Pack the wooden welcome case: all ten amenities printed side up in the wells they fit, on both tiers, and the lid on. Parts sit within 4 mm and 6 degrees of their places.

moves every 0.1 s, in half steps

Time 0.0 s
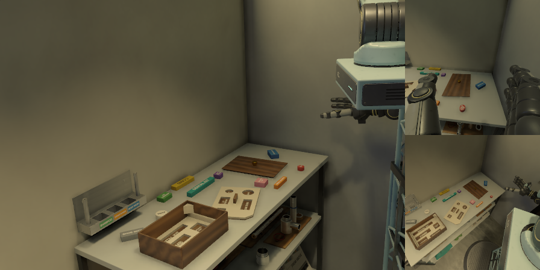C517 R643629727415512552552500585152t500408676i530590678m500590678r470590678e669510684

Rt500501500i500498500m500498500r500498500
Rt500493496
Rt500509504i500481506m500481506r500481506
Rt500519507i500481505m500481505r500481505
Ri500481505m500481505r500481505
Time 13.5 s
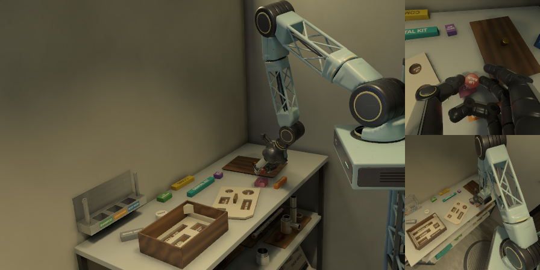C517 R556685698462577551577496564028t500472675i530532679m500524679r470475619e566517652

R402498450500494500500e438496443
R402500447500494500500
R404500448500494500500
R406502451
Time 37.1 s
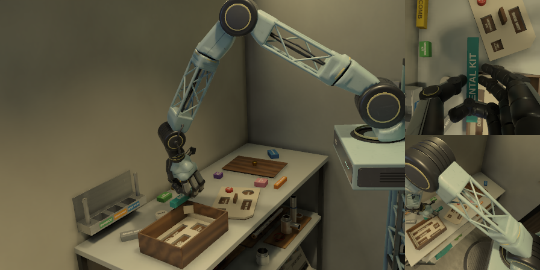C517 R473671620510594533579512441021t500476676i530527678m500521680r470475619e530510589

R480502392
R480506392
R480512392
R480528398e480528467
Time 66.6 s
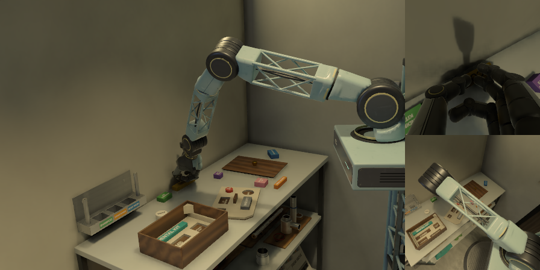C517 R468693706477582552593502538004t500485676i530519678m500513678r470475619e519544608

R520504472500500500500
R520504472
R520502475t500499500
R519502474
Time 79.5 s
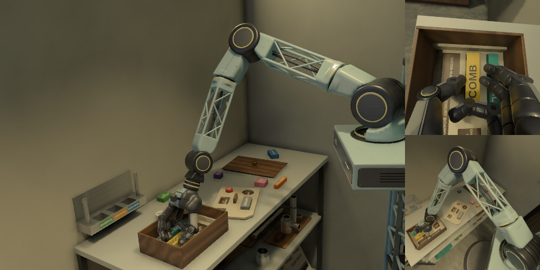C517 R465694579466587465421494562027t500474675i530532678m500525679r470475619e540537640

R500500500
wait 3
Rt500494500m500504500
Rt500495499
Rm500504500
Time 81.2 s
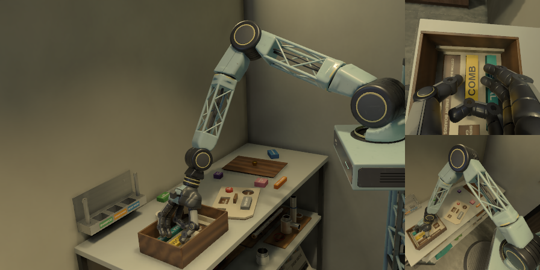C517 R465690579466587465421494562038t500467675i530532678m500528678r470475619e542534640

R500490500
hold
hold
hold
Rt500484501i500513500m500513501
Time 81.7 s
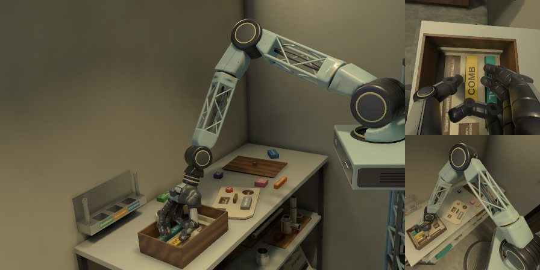C517 R465689579466587465421494562038t500467675i530532678m500528678r470475619e543533640

hold
Rt500487500i500512500m500513500
Rm500509500
hold
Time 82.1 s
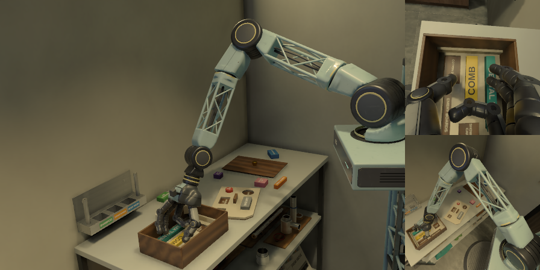C517 R465689579466587465421494562067t500452676i530545678m500543678r470475619e543533640

Rm500504500
hold
hold
hold
R500478500500502500500
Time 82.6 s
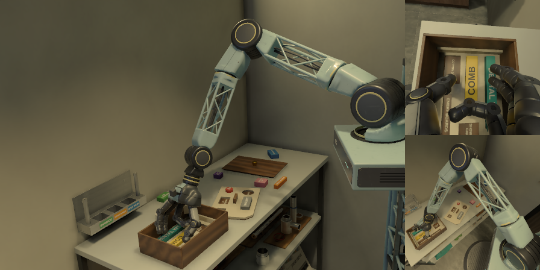C517 R465689579466587465422494562071t500452676i530546678m500547678r470475619e543533640

R500454506500504500500
R497436528500514500500
R490434554501526499500
R488448572500534497500
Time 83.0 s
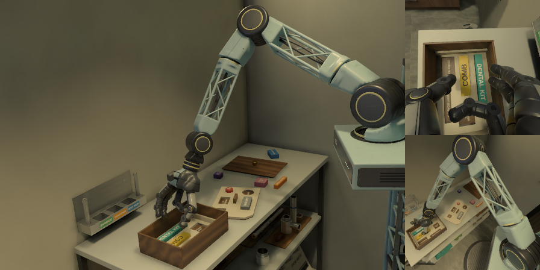C517 R464676587462587470431494572071t500452676i530546678m500547678r470475619e548521638

R485466580500536497500
R484482587500538497500
R482490586500538497500
R484496584503538497500
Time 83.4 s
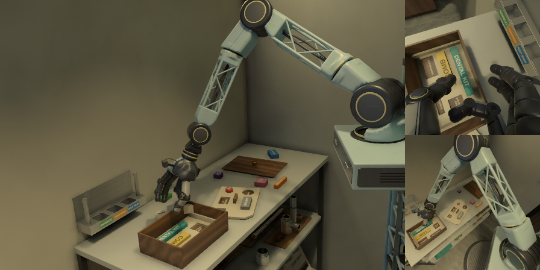C517 R460672606457588481454496589071t500452676i530546678m500547678r470475619e551514636

R484498587503540497500
R482498586501540499500
R485500586501538499500
R482500586500538497500
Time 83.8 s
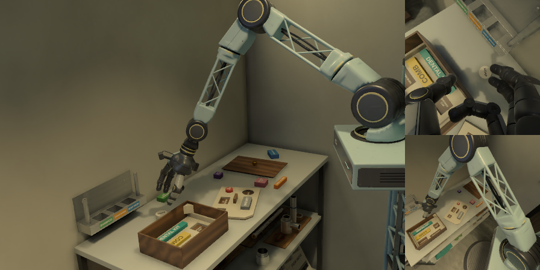C517 R457672623455589493478496597071t500452676i530546678m500547678r470475619e549511630

R482500586500538497500
R482500586501538499500
R484500584501540499500
R484500584500540497500
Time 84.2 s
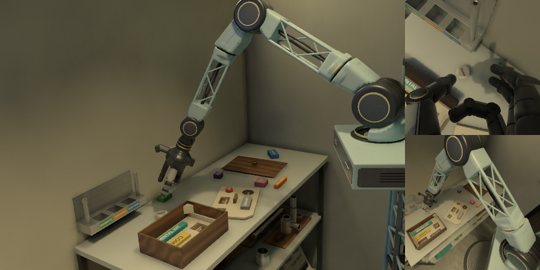C517 R453672644456590507510498599071t500452676i530546678m500547678r470475619e545512626

R481502584500538497500
R482508586500538497500
R484516584501540499500e464530476
R482530583501538499500e459544481
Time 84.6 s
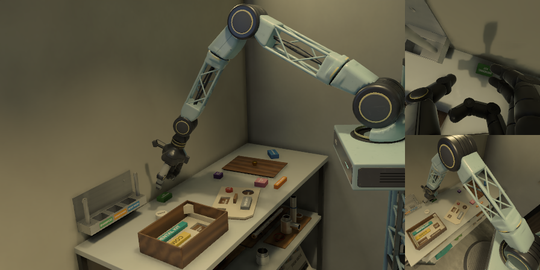C517 R449674662461590518538498593071t500452676i530546678m500547678r470475619e540517623

R484544582500538497500e454558483
R487558559500530497500e456562486
R492562535501520499500e461560488
R497552514501510501500e471546489
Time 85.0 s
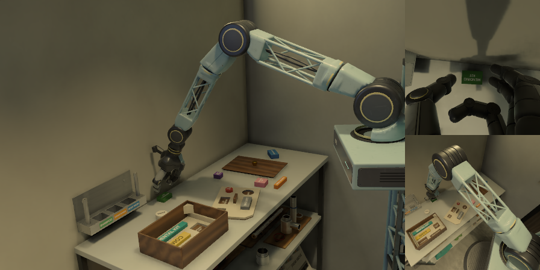C517 R447686674467591524555498583071t500452676i530546678m500547678r470475619e531530622

R498534504e485526493
R501518501e490514493
R501510499e494508494
Re497504497
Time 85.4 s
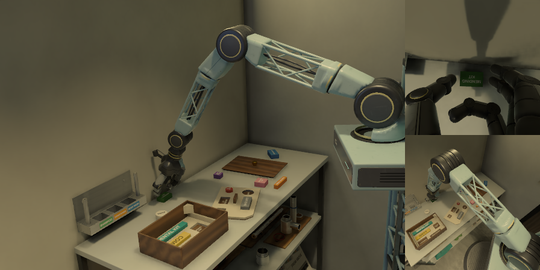C517 R447690674466591524556498583071t500452676i530546678m500547678r470475619e529534621

hold
hold
hold
hold
R500514500
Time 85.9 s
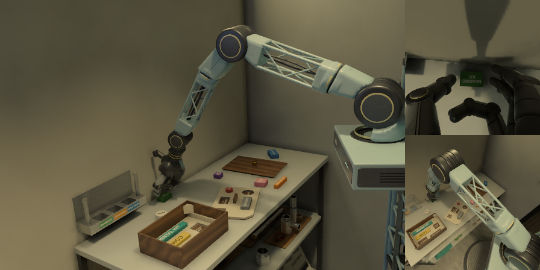C517 R447690674466591524556498583071t500452676i530546678m500547678r470475619e529534621

R500526500
R500530500
R499522501
R500512500
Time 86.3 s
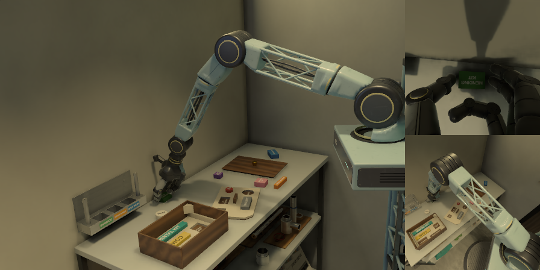C517 R447696674466591524556498583071t500452676i530546678m500547678r470475619e527538622

hold
hold
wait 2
Rt500506500m500494500
hold
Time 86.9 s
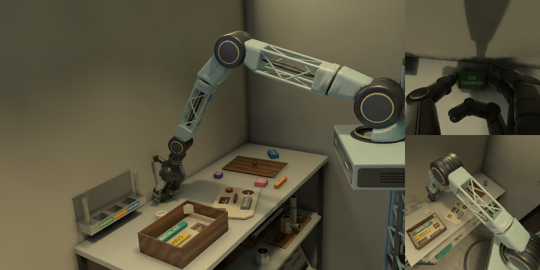C517 R447696674466591524556498583067t500454676i530546678m500544678r470475619e527539621

Rt500505500m500494500
Rm500494500
hold
Rm500495499
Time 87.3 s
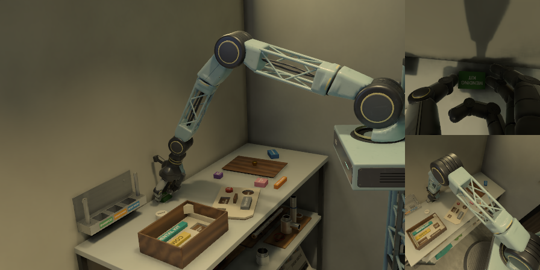C517 R447696674466591524556498583059t500456676i530546678m500539679r470475619e527539621

Rt500502500m500493499
hold
Rt500503499
Rt500505499m500494499
Rt500506499
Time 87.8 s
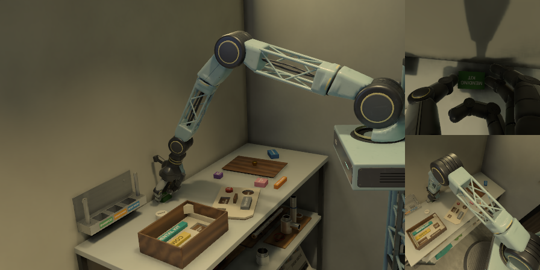C517 R447696674466591524556498583057t500456676i530546678m500537678r470475619e527539622

Rt500506499
R500496500
R501482499
R506466497
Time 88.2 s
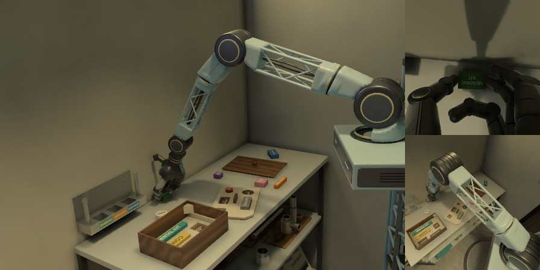C517 R447693674466591525556498583057t500457676i530546678m500538678r470475619e528537621

R530454494501496499500
R557452487501492499500
R581462481500490500500
R592478478499488499500
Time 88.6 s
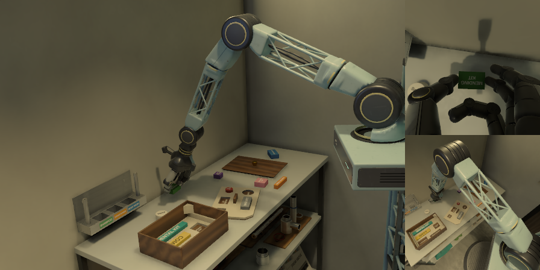C517 R461685671465591523551497586057t500457676i530546678m500538678r470475619e534525622

R597492477499486499500
R597498474497486500500e547460532
R598500475497486500500e543466531
R598500475499486499500e542468529
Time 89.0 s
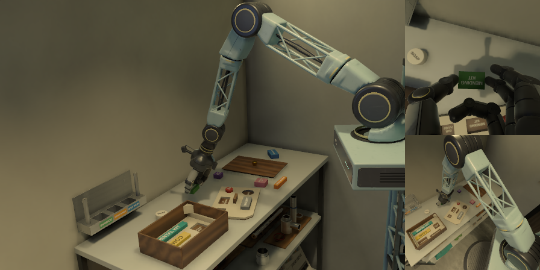C517 R482684666463591519541498591057t500457676i530546678m500538678r470475619e544515627

R598502475500486500500
R597502477500486500500
R595502478499486499500
R591504480499486499500
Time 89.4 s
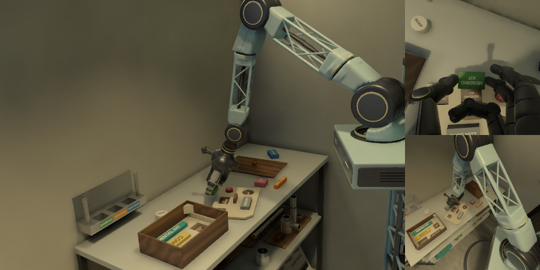C517 R502684661461591516532497595057t500457676i530546678m500538678r470475619e552510633

R577512482499488499500
R557520484499492499500e511508517
R531522492e498514510
R511520497e493516507
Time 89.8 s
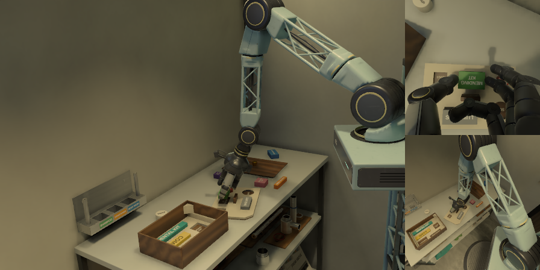C517 R513688658461591513527497596057t500457676i530546678m500538678r470475619e555511637

R501514501e493514507
R499508501e496508504
Re499504501
hold
hold
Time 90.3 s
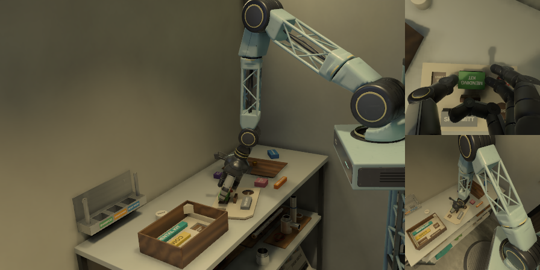C517 R513690658461591513527497596057t500457676i530546678m500538678r470475619e554512638

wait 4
R499506499500498503500
R497514497
R500516497
R500514500
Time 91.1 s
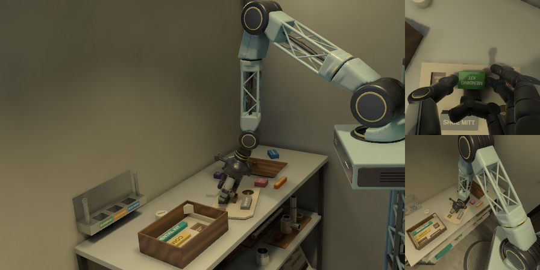C517 R513692658460591513526498597057t500457676i530546678m500538678r470475619e553515639

R500510500
R500508500
R501506499
R501502499
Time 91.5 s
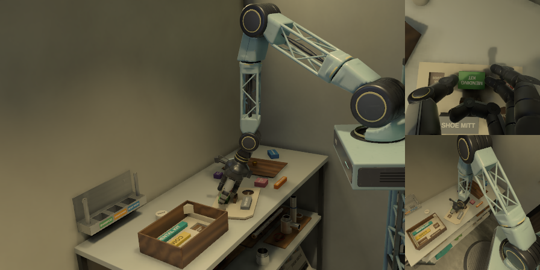C517 R513694658460591513526498597057t500457676i530546678m500538678r470475619e552517640

hold
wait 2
Rt500490500m500505500
Rt500489501m500506501
Rt500489501m500506501
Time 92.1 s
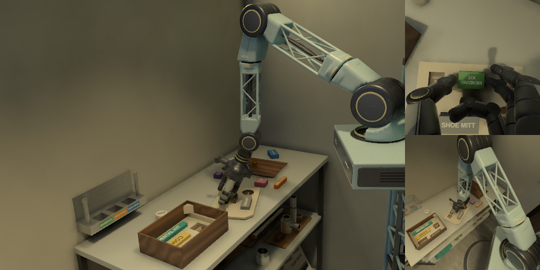C517 R513694658460591513526498597066t500451676i530546678m500541679r470475619e552517639

Rt500494500m500505500
Rt500500499m500502499
Rt500502499
hold
Rt500502500
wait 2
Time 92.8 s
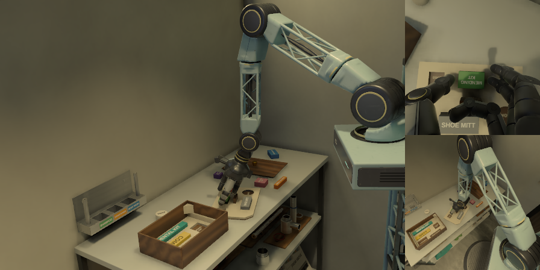C517 R513694658460591513526498597072t500449676i530546678m500545678r470475619e552517639

R500482500
R506464506500502500500
R526456522501504501500
R549460542500506503500e552466520
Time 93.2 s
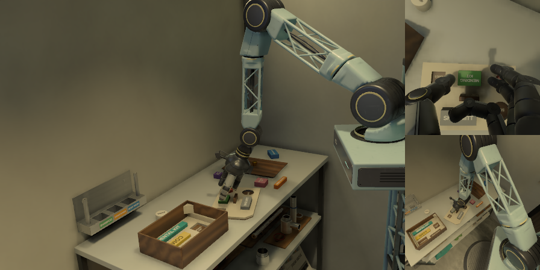C517 R515688660460590514527497596072t500449676i530546678m500545678r470475619e557511639

R565476557500510503500e560478537
R573488565501512504500e563492545
R575496567501510504500e561500550
R575500567501510504500e558502547
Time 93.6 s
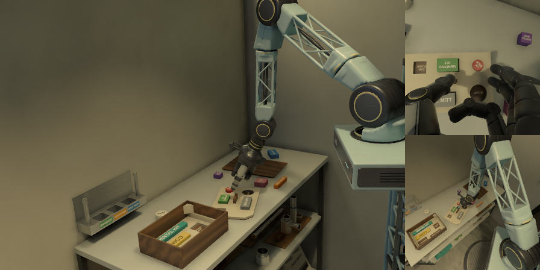C517 R530684673458589518535498594072t500449676i530546678m500545678r470475619e570508648

R575500567501512504500e561504547
R576502565501512504500e564506544
R575500564503510503500e563506540
R569502561501510501500e560508537
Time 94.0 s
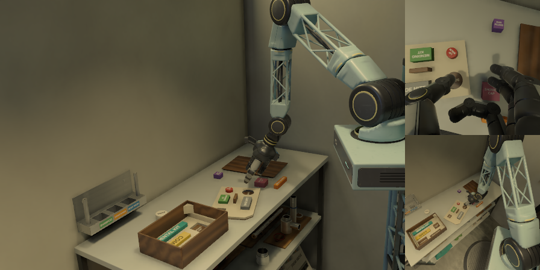C517 R546684688458588522542497591072t500449676i530546678m500545678r470475619e583509657

R558510552501510501500
R547518541501508501500
R525520523
R510518507
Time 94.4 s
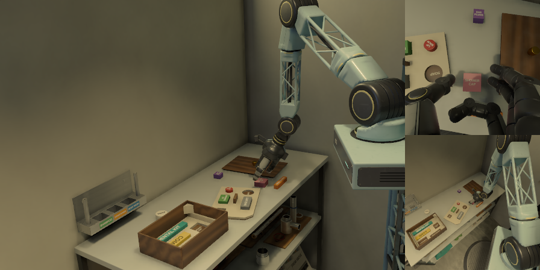C517 R556688697458587525547498588072t500449676i530546678m500545678r470475619e591513664

R501514499
R500508500
R499502501
hold
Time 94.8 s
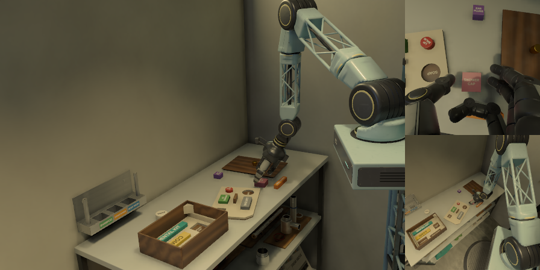C517 R557690697458587525547497588072t500449676i530546678m500545678r470475619e590515665

hold
hold
hold
R501512501501500501500
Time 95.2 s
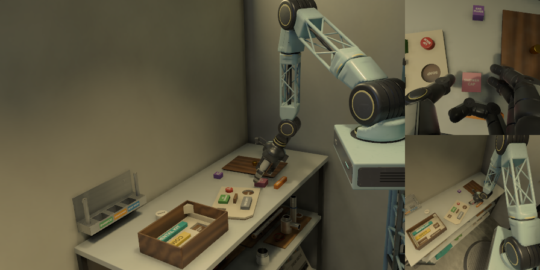C517 R556690697458587525547497588072t500449676i530546678m500545678r470475619e590515664

R500526503
R499530501
R499524501
R501512499
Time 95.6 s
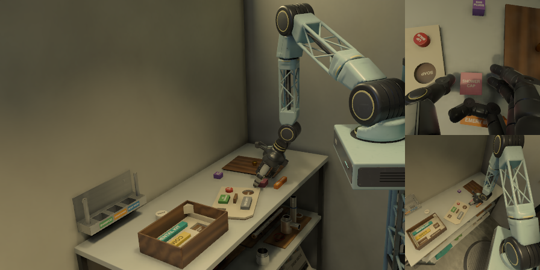C517 R556696697458587525547497588072t500449676i530546678m500545678r470475619e588520667

R501504499
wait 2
Rt500509500i500494500m500495500
hold
Rt500508500
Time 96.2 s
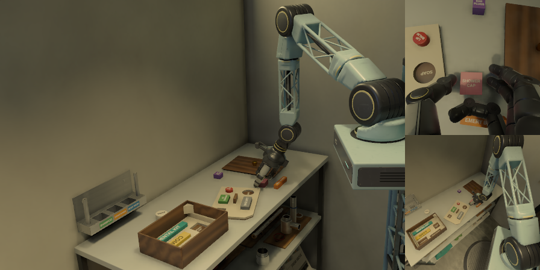C517 R556696697458587526547497588063t500455676i530543678m500541678r470475619e588521667

Rt500507500m500496500
Rm500496500
Rt500503500m500496500
Rm500496500
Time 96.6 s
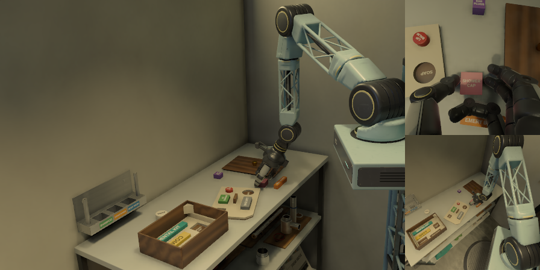C517 R556696697458587526547497588053t500461676i530541678m500537678r470475619e588521667

Rm500496500
Rm500496500
Rm500496500
Rm500496500
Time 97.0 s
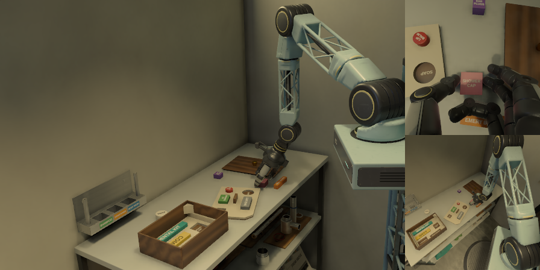C517 R556696697458587526547497588048t500461676i530541678m500533678r470475619e588521667

Rm500495500
Rt500501500
Rt500502500m500495499
Rm500494499
Rt500503500m500493499
Rt500504500
R500498500t500505499
R500482500
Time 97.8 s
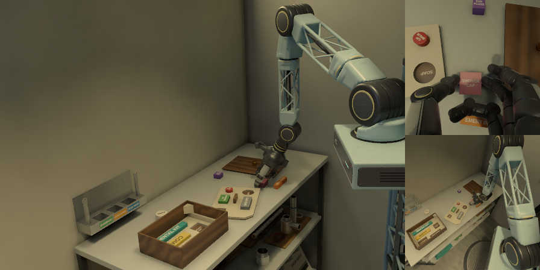C517 R556695697458587526547497588045t500461676i530541678m500530679r470475619e588520667

R499460499501502501500
R495432491504506507500e505442465
R488410481508512512500
R473404457511524517500
